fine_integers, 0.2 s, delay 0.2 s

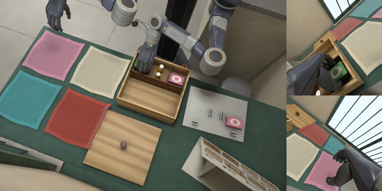R 439 -433 242, 0 0 -100, 100 0 0, 62, tips 15 8 125, 21 85 125, 4 86 125, -12 86 122, -28 89 109. L 399 -42 98, 0 0 -100, -100 -2 0, 60, tips 15 -9 124, 21 -82 125, 4 -88 125, -13 -83 122, -27 -84 109. Base. Camera 949 132 1130, -35 -9 -93, -40 91 7
43934,-43252,24186,-22209,-22206,48,6227,1506,816,12462,2065,8509,12523,418,8578,12526,-1221,8628,12160,-2774,8910,10927,39862,-4182,9778,-22365,21968,4,6035,1480,-947,12391,2128,-8211,12534,412,-8755,12500,-1275,-8268,12191,-2728,-8430,10930,0,0,0

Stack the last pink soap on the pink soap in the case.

43902,-43251,24224,-22222,-22219,52,6268,1521,787,12463,2073,8490,12588,419,8596,12528,-1225,8610,12159,-2787,9025,10923,40086,-2323,14083,-22376,21972,15,5896,1478,-916,12386,2128,-8312,12534,410,-8406,12521,-1272,-8309,12192,-2728,-8530,10930,-7,-2,0
